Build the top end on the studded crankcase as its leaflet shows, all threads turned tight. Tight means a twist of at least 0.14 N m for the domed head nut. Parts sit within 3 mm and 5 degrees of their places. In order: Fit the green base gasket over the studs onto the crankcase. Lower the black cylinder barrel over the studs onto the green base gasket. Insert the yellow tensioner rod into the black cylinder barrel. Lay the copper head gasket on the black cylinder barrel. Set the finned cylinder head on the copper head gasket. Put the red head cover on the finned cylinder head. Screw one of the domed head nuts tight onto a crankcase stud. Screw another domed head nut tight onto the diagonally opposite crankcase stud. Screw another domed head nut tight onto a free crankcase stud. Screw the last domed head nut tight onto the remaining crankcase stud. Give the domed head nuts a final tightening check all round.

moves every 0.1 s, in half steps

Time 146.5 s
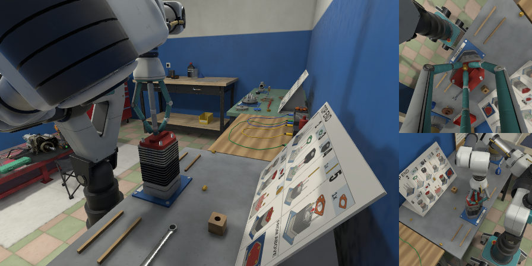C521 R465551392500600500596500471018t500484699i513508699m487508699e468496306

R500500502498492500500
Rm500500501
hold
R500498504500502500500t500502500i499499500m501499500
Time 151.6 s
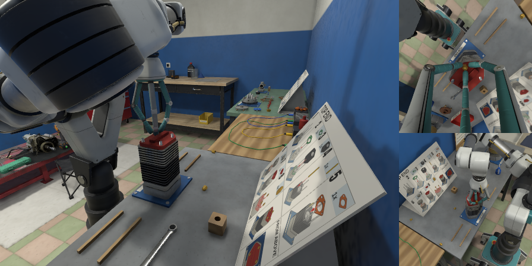C521 R465551392500600500597499475017t500485700i513508700m487507699e469498306

R498500502500486500500t500503500i497498500m501499501e487490488
R496500501500474500500t500505500i495497500m503498501e483482488
Rm504498500
R498500504500498500500t500504498i495497498m506497498
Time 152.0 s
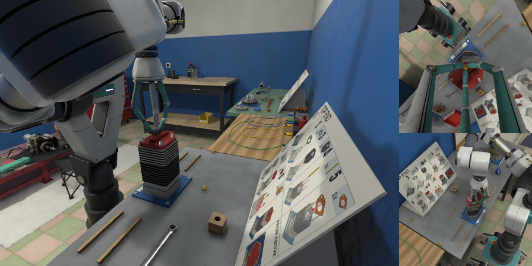C521 R465551392501600500599499485011t500488700i510507700m489506700e467495306

R500500502500530500500t500515494i481488491m519489491
R500500502500558500500t500524489i470481483m530483484e481478488
R498498502500586500500t500527488i466481481m532482482
R498498502500606500500t500521491i473485486m524485487
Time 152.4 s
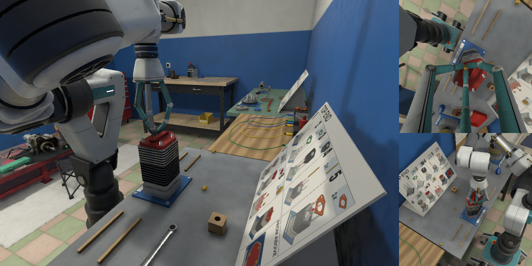C521 R465552392500600500586500448007t500490698i509505699m492505698e465491305

R500496502500608500500t500522491i470484485m526483486e469456492
R500496502500598500500t500528487i464480479m533480481
R500498502500584500500t500532484i458477474m538476476
R500498502500576498500t500536482i455475471m542474473
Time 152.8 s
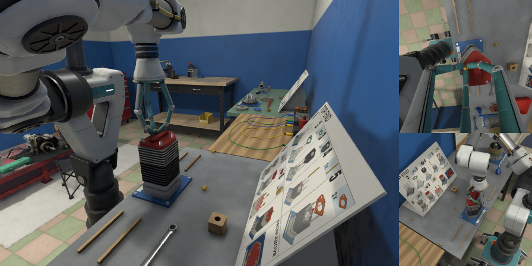C521 R465552392500600500541500409006t500490698i509504698m492505698e460484304

R500496502500572498500t500532484i458477474m538476476
R500496502500570500500t500538480i452475467m544472469
R500496502500568500500m543471470
R502496502500568500500i449477467m541469470
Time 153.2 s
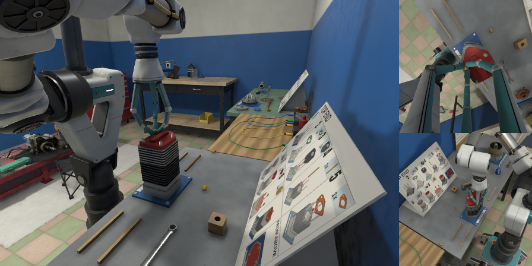C521 R464552392500600500498500400007t500491697i512497698m498509697e457479304

R502496500500568498500i447481466m539467470
R508496499500570498500i457489474m536468471
R510496497500570498500t500532484i460492478m524468478
R507496495498568500500t500530486i463493481m510480489
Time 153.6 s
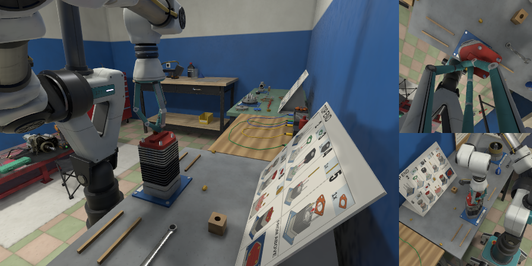C521 R465552393500600500456500410013t500493696i506488693m519503688e454475304

R501496494498568500500t500526489i468497486m505483493
R499496496498564500500t500500501i494512503m485495508
R499498494500544500500t500509497i483506497m496489502
R497498494500522500500t500496503i504514505m475504510
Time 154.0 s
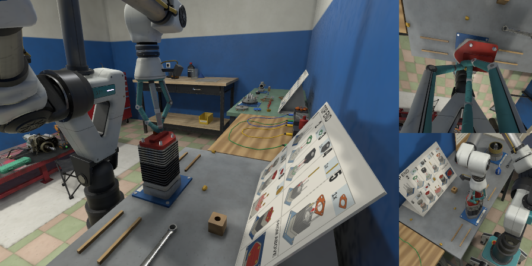C521 R465551393500600500428500431012t500492697i507487695m516502692e451470305

Rm476504508
Rt500498502m475504508
Ri499511503m480504507
R499500506500500500500i498505501m480503507
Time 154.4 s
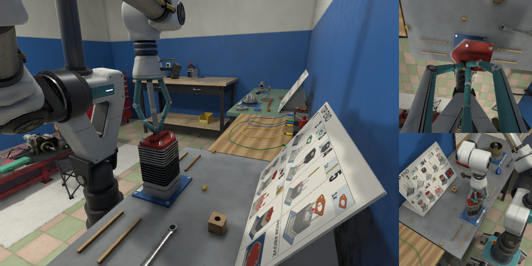C521 R465550391501600500427501432007t500489700i512502700m504505694e450470304

Ri497504500m481502507
Rm479502508
Rm478502508
Rm476501508
Rm474501508
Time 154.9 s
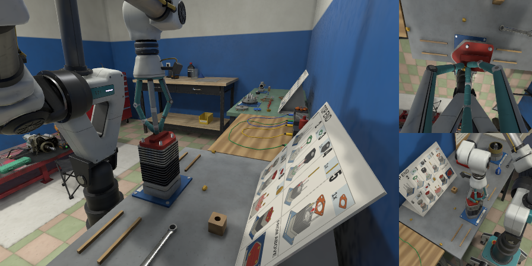C521 R466550391501600500426501433007t500490700i511505700m502507696e450470305

Rm472501509
Rm470501509
Rm469501509
Rm467501509
Rm465500509
Rm463500509
Rm461500509
Rt500497500i501502500m456501508
Rt500494500i503503500m451503507
